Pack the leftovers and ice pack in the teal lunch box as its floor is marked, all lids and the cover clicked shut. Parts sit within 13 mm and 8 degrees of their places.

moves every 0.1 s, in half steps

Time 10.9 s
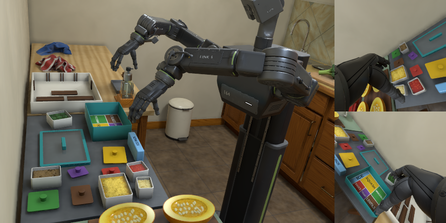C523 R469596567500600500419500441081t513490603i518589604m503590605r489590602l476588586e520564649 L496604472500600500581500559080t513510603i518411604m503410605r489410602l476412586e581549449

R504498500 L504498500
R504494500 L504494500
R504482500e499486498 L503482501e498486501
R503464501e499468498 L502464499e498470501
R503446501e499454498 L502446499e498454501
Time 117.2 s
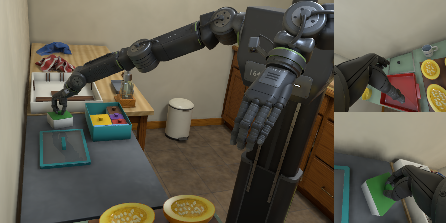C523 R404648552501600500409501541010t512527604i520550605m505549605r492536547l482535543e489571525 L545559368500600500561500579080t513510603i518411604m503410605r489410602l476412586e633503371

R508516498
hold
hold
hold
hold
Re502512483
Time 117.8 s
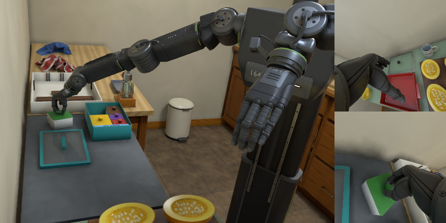C523 R404648552501600500409501541010t512527604i520550605m505549605r492536547l482535543e489571525 L545559368500600500561500579080t513510603i518411604m503410605r489410602l476412586e633504371

Re502512483
Re502510487
hold
hold
hold
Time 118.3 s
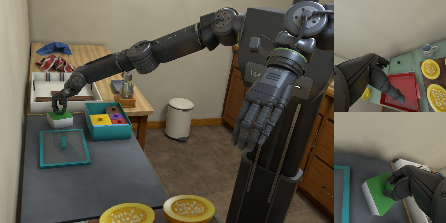C523 R404648552501600500409501541010t513527604i520550605m505549605r492536547l482535543e488572523 L545559368500600500561500579080t513510603i518411604m503410605r489410602l476412586e633504371

hold
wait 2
Re501502497
hold
Re499498498
hold
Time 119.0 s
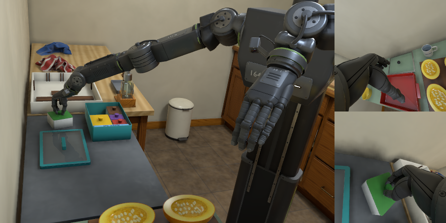C523 R404648552501600500409501541010t512527604i520550605m505549605r492536547l482535543e488571523 L545559368500600500561500579080t513510603i518411604m503410605r489410602l476412586e633504371

Re499496498
hold
Re501496502
hold
hold
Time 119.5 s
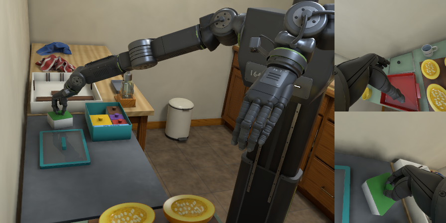C523 R404649552501600500409501541010t512527604i520550605m504549605r492536547l482535543e487569523 L545559368500600500561500579080t513510603i518411604m503410605r489410602l476412586e633504371

Re502498504
hold
Re502498508
Re505500509
hold
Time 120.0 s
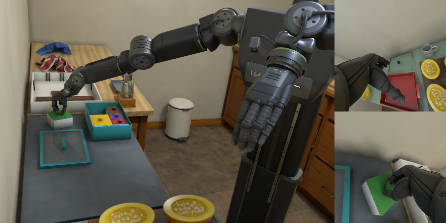C523 R404649552501600500409501541010t512527604i519550605m504549605r492536547l482535543e487568525 L545559368500600500561500579080t513510603i518411604m503410605r489410602l476412586e633504371

R509518500
R511522499
hold
R511522499
hold
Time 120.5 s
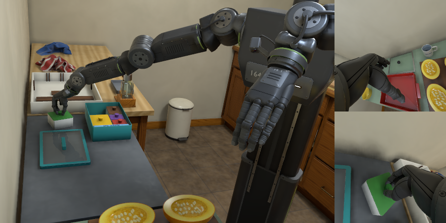C523 R405649552501600500409501541010t512527604i520550605m504550605r492536547l482535543e487567525 L545559368500600500561500579080t513510603i518411604m503410605r489410602l476412586e633504371

hold
hold
hold
R504506503
R504504503
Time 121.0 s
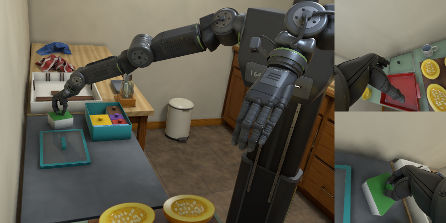C523 R405649552501600500409501541010t512527604i520550605m504550605r492536547l482535543e486566525 L545559368500600500561500579080t513510603i518411604m503410605r489410602l476412586e633504371

hold
hold
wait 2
R497494504
R491484505
R485470506
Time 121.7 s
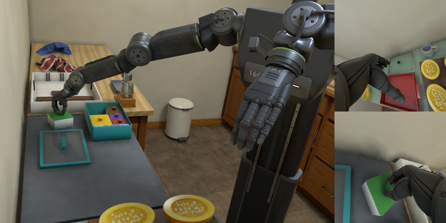C523 R404649552502600500409502541010t512527604i520550605m504549605r492536547l482535543e486565525 L545559368500600500561500579080t513510603i518411604m503410605r489410602l476412586e633504371

R483460507
R489464506
hold
R504486503
hold
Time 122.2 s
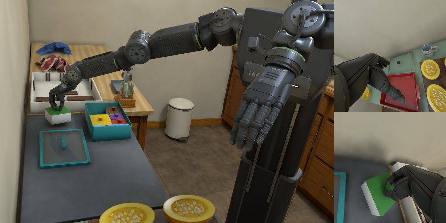C523 R401644553502600500409502541010t512527604i520550605m504549605r492536547l482535543e485563525 L545559368500600500561500579080t513510603i518411604m503410605r489410602l476412586e634504371

hold
hold
Rt502514496i499495499
hold
R504494500
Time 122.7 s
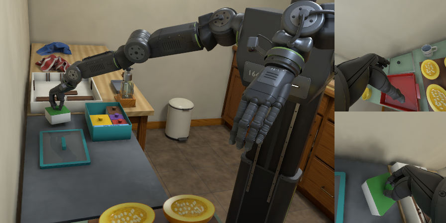C523 R401644553502600500409502541010t513527605i520550605m504549606r492536547l482535543e485562525 L544559368500600500561500579080t513510603i518411604m503410605r489410602l476412586e633504371

R500490500
R496484502e516530509
R492476502499502503500e525544516
R495466503e532554521
R501456502e540560528
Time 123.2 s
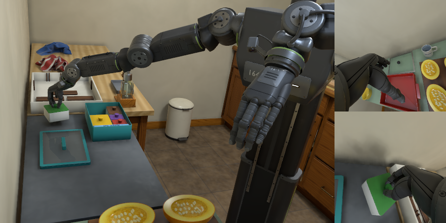C523 R399641553501600500409501542010t513527605i520550606m504549606r492536547l482535543e488568527 L544559368500600500561500579080t513510603i518411604m503410605r489410602l476412586e633504371

R510448501t500513496i499493498e546560534
R521444497
R529442495500498500500
R536448494
R533456493
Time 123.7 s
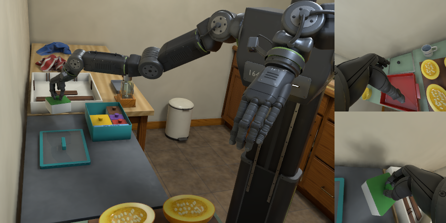C523 R403631553501600500409501542010t513527605i520550606m504549606r492536547l482535543e498579535 L544559368500600500561500579080t513510603i518411604m503410605r489410602l476412586e633504371

R525470495
hold
hold
hold
hold
hold
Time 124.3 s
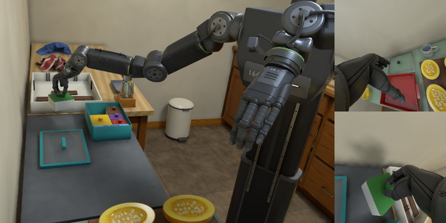C523 R405628552502600500409501541010t513527605i520550606m504549606r492536547l482535543e502582537 L544559368500600500561500579080t513510603i518411604m503410605r489410602l476412586e633504371

R534496516500506500500
R564498533500514500500e556532535
R599500551500522500500
R617500563501526502500
R628498571501528502500
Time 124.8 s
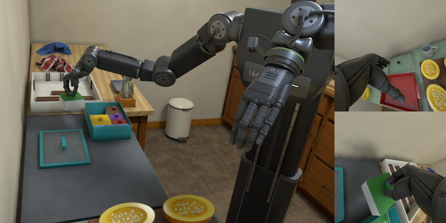C523 R417628559501600500413501549010t513527605i520550606m504549606r492536547l482535543e513589543 L544559368500600500561500579080t513510603i518411604m503410605r489410602l476412586e633504371

R629498573501528502500
R616500566500526500500
R598500553502522499500
R565500535502516499500
hold
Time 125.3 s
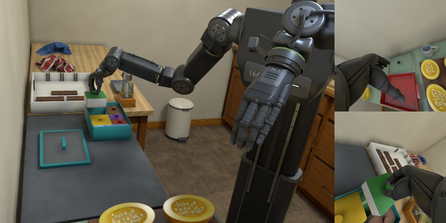C523 R438628570500600500422500563010t513527605i520550606m504549606r492536547l482535543e531596547 L545559368500600500561500579080t513510603i518411604m503410605r489410602l476412586e633504371

hold
hold
hold
hold
hold
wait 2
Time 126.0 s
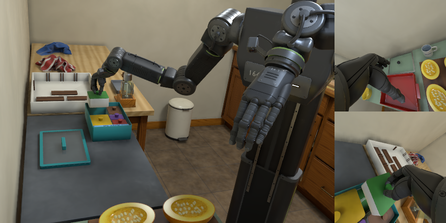C523 R440628571501600501423500564010t513527605i520550606m504549606r492536547l482535543e532596547 L544559368500600500561500579080t513510603i518411604m503410605r489410602l476412586e633504371

R502498499
hold
hold
R503498501
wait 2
R503504501
R502512499
R502524499498500501500
R502532499
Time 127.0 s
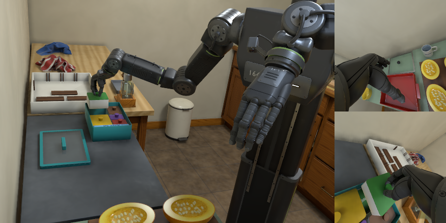C523 R439630571501600501423500564010t513527605i520550606m504549606r492536547l482535543e532596547 L544559368500600500561500579080t513510603i518411604m503410605r489410602l476412586e633504371

R503540501
R503544501
R503548501
R504550500
R504548500
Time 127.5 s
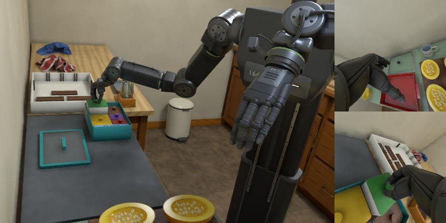C523 R439640571500600500423500564010t513527605i520550606m504549606r492536547l482535543e532598545 L544559368500600500561500579080t513510603i518411604m503410605r489410602l476412586e633504371

R504542500
R504532500
R502524499
R502514499
R503508501
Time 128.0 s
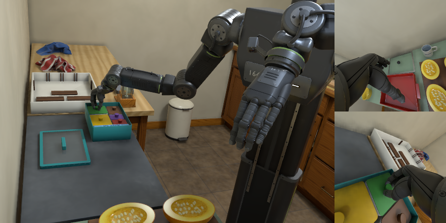C523 R439647571500600500423500564010t513527605i520550606m504549606r492536547l482535543e532599543 L544559368500600500561500579080t513510603i518411604m503410605r489410602l476412586e633504371

R503502501
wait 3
R503500501t500507498i500497499m500497499
R503502501t500499500i500499500m500499500
Ri500501500m500501500
Rt500498500i500502500m500502500
Rt500498500i500503500m500503500
Rt500497500i500504500m500504500
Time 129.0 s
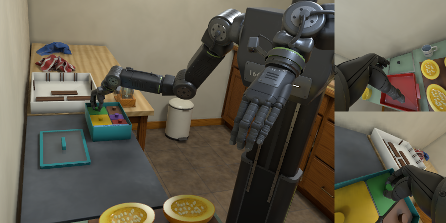C523 R439648571500600500423500564013t513526605i520551605m504551606r492536547l482535543e532599543 L545559368500600500561500579080t513510603i518411604m503410605r489410602l476412586e633504371

Rt500491500i500510500m500510500r500499503l500499502
R503502501t500490500i500510500m501511500l501498503
Rt500491500i500509500m501510500r500498506l500498505
Rt500494500i500506500r500500503l500499503
R503492496500498500500t500493499i500507499m501507499r500500503
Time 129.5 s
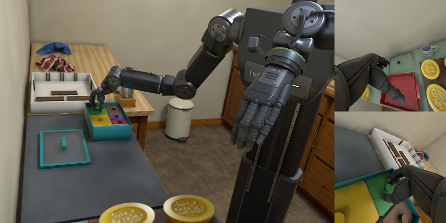C523 R439648571500600500423500564033t512517604i520561605m505562605r492535552l482533547e532599543 L545559368500600500561500579080t513510603i518411604m503410605r489410602l476412586e633504371

R499464485500492500500t500487499i499512499m501512499r500500502l501500501
R492442465500484500500t500492500i500509500m500508500l501500501
R486436437500472500500t500498501i500502501m500502501l500500501
R481450412500460500500t500503501i501497501m499497501r500500501l500500502
R478468398500454500500
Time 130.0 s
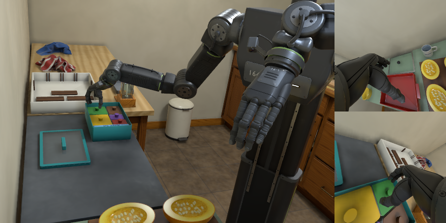C523 R437639563500600501416500554049t512508605i520570605m506570605r492535554l482533549e532598544 L544559368500600500561500579080t513510603i518411604m503410605r489410602l476412586e633504371

R475482393500450500500i500498500e488494502
R474492391497450499500m500499500r500499501e482492501
R474496391497450499500
R476498390498450501500
R476498390498450501500
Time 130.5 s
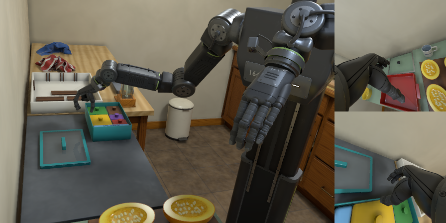C523 R432637541501600501403500523046t512510605i520568605m505568605r492534555l482533550e529597544 L544559368500600500561500579080t513510603i518411604m503410605r489410602l476412586e633504371

R476498390498450501500
R474498391498450501500
R474502391498450501500
R474506391498450501500
R474516391497450499500
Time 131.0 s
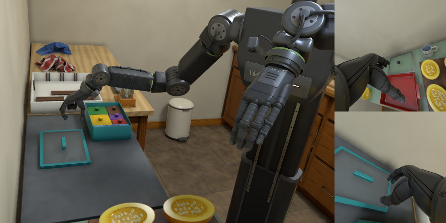C523 R426638519500600501401500489046t512510605i520568605m505568605r492534555l482533550e522595541 L544559368500600500561500579080t513510603i518411604m503410605r489410602l476412586e633504371

R477528401497454499500
R483544423498464501500
R490550448498476501500
R496538472
hold
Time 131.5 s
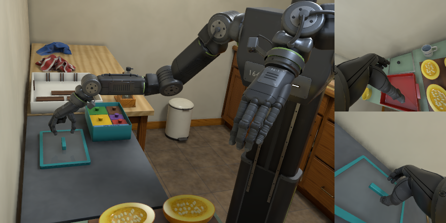C523 R422646505501600500406501466046t512510605i520568605m505568605r492534555l482533550e515594535 L544559368500600500561500579080t513510603i518411604m503410605r489410602l476412586e633504371

hold
hold
hold
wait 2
R503518501t500504500i500496500m500495500
R500536500501498502500i500495500
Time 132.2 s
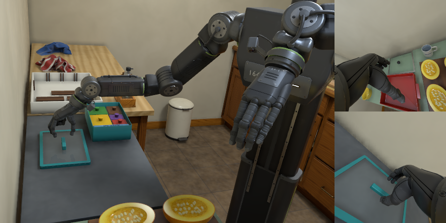C523 R422647504500600500406500465044t512511605i520567605m505567605r492534555l482533550e514595534 L544559368500600500561500579080t513510603i518411604m503410605r489410602l476412586e633504371

R500548500t500504500i500495500m500495500
R502546499t500505500i500495500m500495500
R503536501500500500500i500495500m500495500
R503524501t500505500i500495500m500495500
R503512501t500505500i500495500m500495500
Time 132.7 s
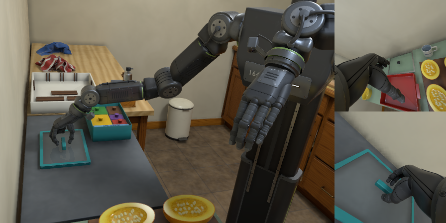C523 R422656504500600500406500465029t513517605i520559605m505559605r492534555l482533550e514595531 L544559368500600500561500579080t513510603i518411604m503410605r489410602l476412586e633504371

Rt500505500i500495500m500495500
Rt500506500i500495500m500495500
R503498501t500506500i500494500m500495500
Rt500505500i500494500m500495500
Rt500506500i500494500m500494500
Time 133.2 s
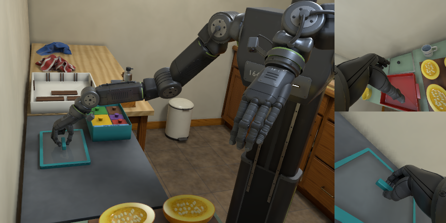C523 R422657504500600500406500465014t513525605i520551606m505551606r492534555l482533550e513595531 L544559368500600500561500579080t513510603i518411604m503410605r489410602l476412586e633504371

Rt500504500i500494500m500494500
Rt500503499i500498499m500499499
Rt500508497i499496498m500497498r500500499l500500499
R503482501t501513496i499495498m500496497r500500497l500500498
R503450501t501515495i499494498m500494497l501500498
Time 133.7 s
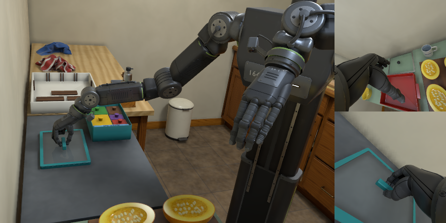C523 R422656504500600500406500465010t513526605i520549606m505549605r492534554l482533549e513595531 L544559368500600500561500579080t513510603i518411604m503410605r489410602l476412586e633504371

R507416508t501513496l501500498
R516390521t501513496i498493497r500500498l501501498
R531392544498500501500r500500498
R547410572496498502500
R560440597496498502500t502513496r500500498l500500498
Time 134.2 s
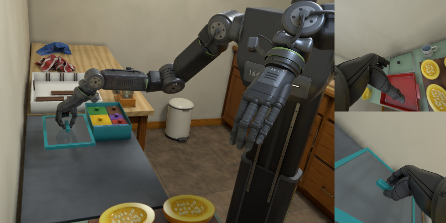C523 R425639510499600499406499465009t512527605i520549605m506549605r492534551l483534547e518593541 L544559368500600500561500579080t513510603i518411604m503410605r489410602l476412586e633504371

R568466611496498502500
R572484618496498502500
R574494622496500502500r500501498l500500498
R574496622496500502500
R575498623496500502500
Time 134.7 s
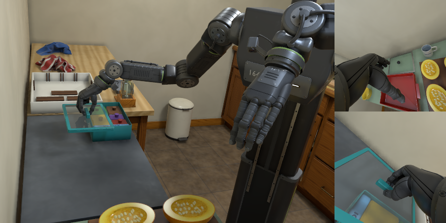C523 R439635532498600497407497464009t513527605i519549605m506549605r492534548l482534544e534591555 L544559368500600500561500579080t513510603i518411604m503410605r489410602l476412586e633504371

R574498622496498502500
R574498622497498504500r499501499l500501499
R569498613497498504500
R559498600
R544498572498500501500
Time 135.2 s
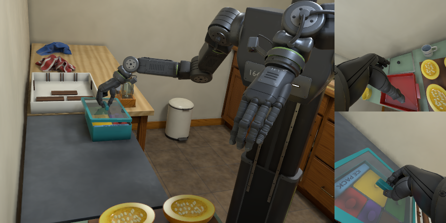C523 R452635555496600494407494463009t513527605i519549605m506549605r491535547l482535543e548587563 L544559368500600500561500579080t513510603i518411604m503410605r489410602l476412586e633504371

R528496542
hold
R506498506
hold
hold
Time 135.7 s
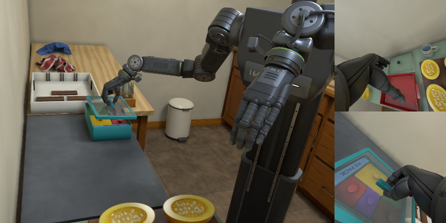C523 R455635560496600494407494463009t513527605i519549605m506549605r491535547l482535543e551586564 L544559368500600500561500579080t513510603i518411604m503410605r489410602l476412586e633504371

hold
hold
R504508500501500502500
R504518498
R504524498
R501520497
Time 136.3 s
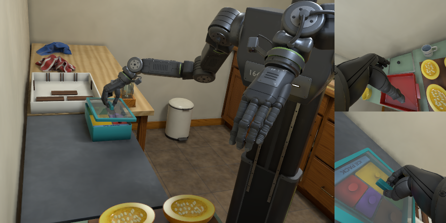C523 R455638560495600494407493463009t513527605i519549605m506549605r491535547l482535543e551587563 L544559368500600500561500579080t513510603i518411604m503410605r489410602l476412586e633504371

R498512492
R492506486
R489500481499502503500
R489498481i500494498m499493497r500501499
R493498483500502500500
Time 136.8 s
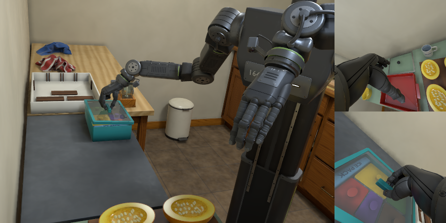C523 R453639557494600494407493464009t513527605i520549605m505549605r491536547l482535543e549588562 L544559368500600500561500579080t513510603i518411604m503410605r489410602l476412586e633504371

R498498488502502499500
R501502493505502497500
R500506496507502496500
R500508496509502495500
R501510497510500492500
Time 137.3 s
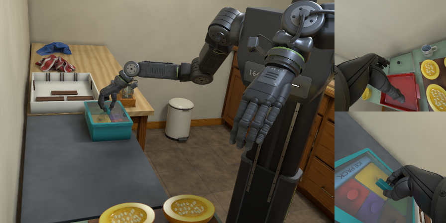C523 R453641556497600498406497465009t513526605i521549605m505549605r491536547l482535543e548588561 L544559369500600500561500579080t513510603i518411604m503410605r489410602l476412586e633504371

R502514499
R503518501
R503522501
R504526500t502514496m500495498
R503528501
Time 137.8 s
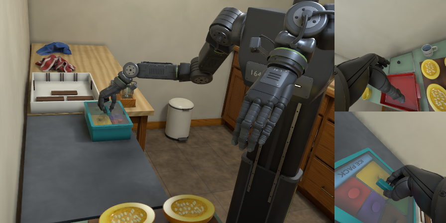C523 R453642556499600500406499465009t512527604i521548605m505548605r491536547l482535543e547588561 L545559368500600500561500579080t513510603i518411604m503410605r489410602l476412586e633504371

hold
hold
hold
R503512501500500500500t501510497i499495498m500496498
R503500501t500503499i499498499m500499499
R503498501t500499500i500501500m500501500
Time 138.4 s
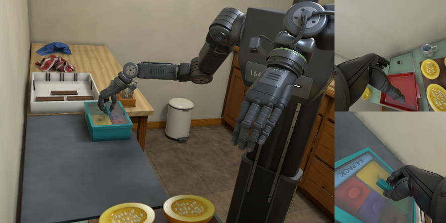C523 R453642556499600501406499465010t512526604i520549605m506549605r491536547l482535542e547588561 L545559368500600500561500579080t513510603i518411604m503410605r489410602l476412586e633504371

Rt500499500i500501500m500501500
Rt500498500i500502500m500502500
Rt500498500i500503500m500503500
Rt500495500i500507500m500507500r500499501l500500501
R503494501t501490500i500512500m500512500l500499503
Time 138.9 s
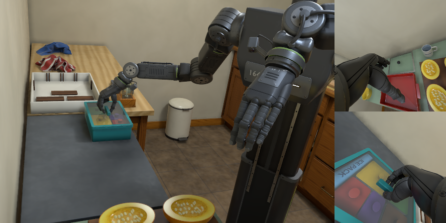C523 R453642556499600500406499465020t512522604i521554605m506554605r492536547l482535543e547588561 L544559368500600500561500579080t513510603i518411604m503410605r489410602l476412586e633504371

R503470501t501486500i500516500m500516500r500499504l500499505
R504440503t500483500i500518500m500518500r500499503
R512408505i499514500m500514500r500499506l500500502e516478521
R523390508t500493500r500499504l500500501
R543386515r500500504l500500501
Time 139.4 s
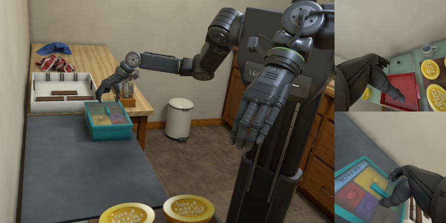C523 R454628557499600501406499465059t512504605i520575605m506575605r492534554l481534547e550585564 L544559368500600500561500579080t513510603i518411604m503410605r489410602l476412586e633504371

R557394521i500501500r500500502
R561410524l501500501
R555428520l501499502
R537454514l500500501
Rl500500501
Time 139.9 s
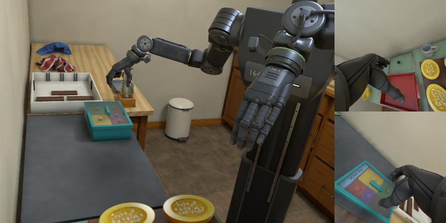C523 R464613560499600501406499465060t513503605i520576605m506576605r492534555l482533549e559579569 L545559368500600500561500579080t513510603i518411604m503410605r489410602l476412586e633504371

R509490504l500500501
hold
hold
hold
hold
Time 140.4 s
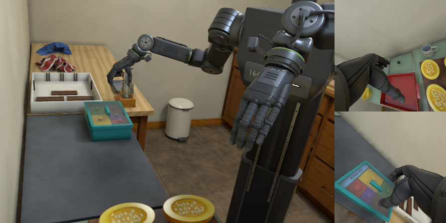C523 R465612561499600500406499465060t513503605i520576605m506576605r492534555l482533550e559579569 L544559368500600500561500579080t513510603i518411604m503410605r489410602l476412586e633504371

hold
hold
hold
hold
hold
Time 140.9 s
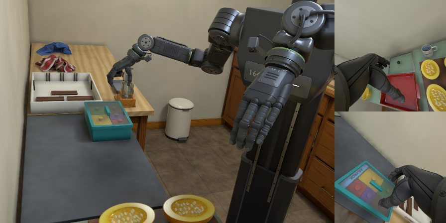C523 R465612561499600500406499465060t513503605i520576605m506576605r492534555l482533550e559579569 L544559368500600500561500579080t513510603i518411604m503410605r489410602l476412586e633504371

done
